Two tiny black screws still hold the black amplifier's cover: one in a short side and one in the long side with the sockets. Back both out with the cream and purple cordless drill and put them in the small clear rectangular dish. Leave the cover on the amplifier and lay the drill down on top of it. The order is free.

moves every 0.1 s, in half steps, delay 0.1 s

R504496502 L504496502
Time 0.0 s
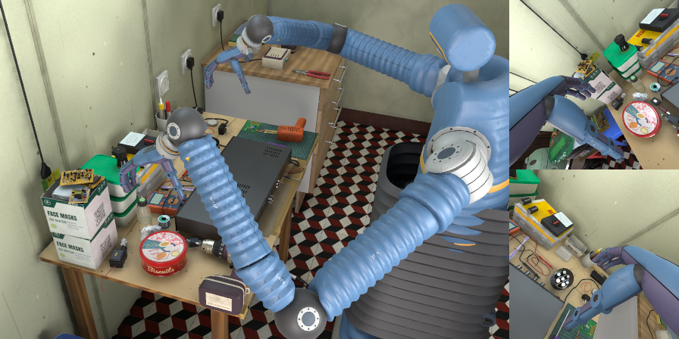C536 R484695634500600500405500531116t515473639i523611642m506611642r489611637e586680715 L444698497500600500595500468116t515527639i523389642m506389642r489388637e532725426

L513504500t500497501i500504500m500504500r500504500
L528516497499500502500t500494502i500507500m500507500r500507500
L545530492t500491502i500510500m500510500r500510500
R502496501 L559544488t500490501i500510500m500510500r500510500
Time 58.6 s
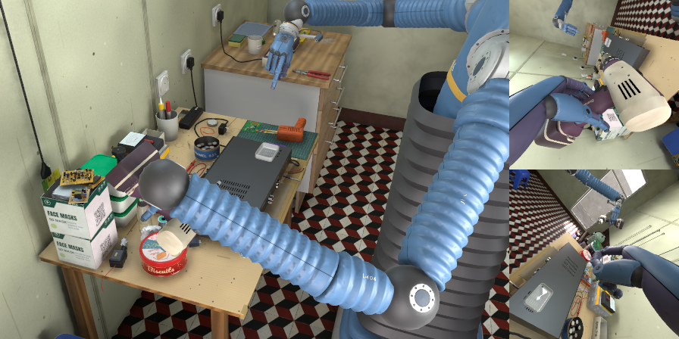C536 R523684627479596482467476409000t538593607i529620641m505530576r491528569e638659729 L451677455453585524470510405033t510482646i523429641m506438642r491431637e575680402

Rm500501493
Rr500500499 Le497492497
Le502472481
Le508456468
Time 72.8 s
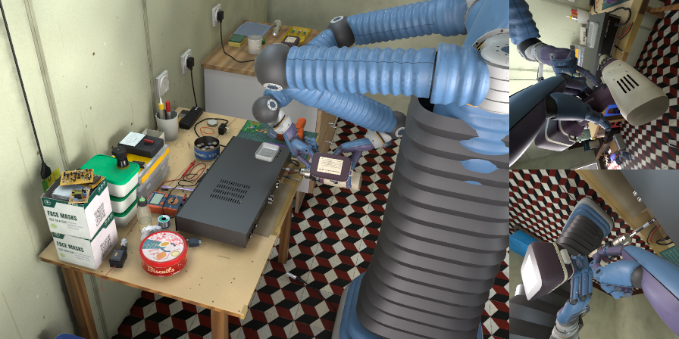C536 R563722580593504464503598518000t535590607i529619642m506530568r491529561e586665690 L576740567472581449593509464035t515482646i523427642m506436642r490431638e519633543

R503498497 L497490501
hold
hold
R501496498
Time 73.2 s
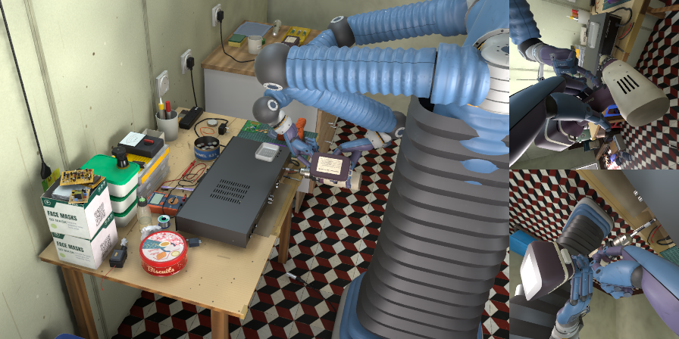C536 R563722580593504464503598518000t535590607i529619642m506530568r491529561e586665690 L576740567472581449593510464036t514482646i523427642m506437642r490431638e519633543

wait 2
R503496497 L499492502505498504500
R506496496 L497492503504496506500
R509498495 L494492504504496506500
R509498495 L494492504504496506500t503472499
R506498496 L493492506504496506500e501496503
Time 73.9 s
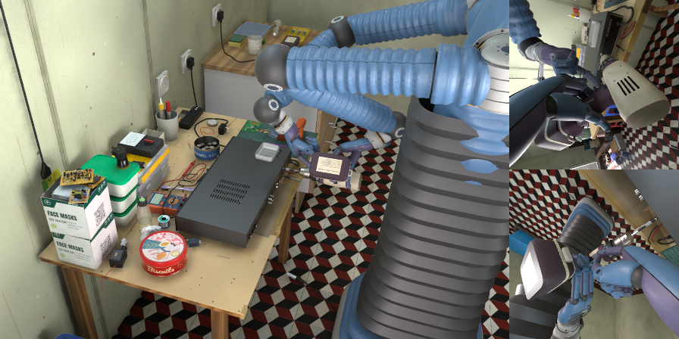C536 R564722579593504464502598518000t535590607i529619642m506530568r491529561e586665691 L575740567471581449593511465036t513484645i523428642m506437642r490431638e519633543

R506496496 L491492505506494507500e504494506
R506496496 L490492507505494509500e502490510
R506496496 L490492507e503492508
R506498496i500499501 Le500492504
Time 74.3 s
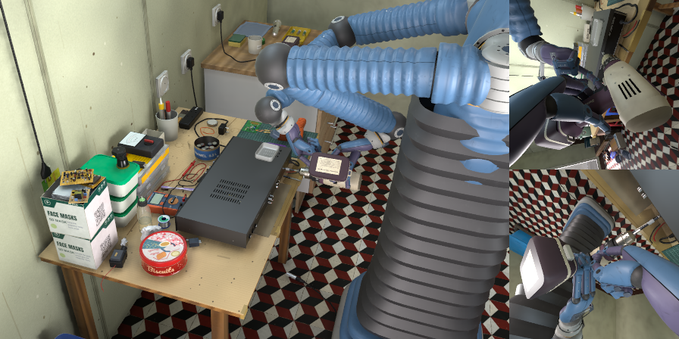C536 R565722579593504464502598518000t535590607i530619641m506530568r491529561e587665691 L575740567471581448594513468036t511485646i523431642m506439642r491432638e520633544

Ri500498501 Lt505469499r499504499
hold
hold
hold
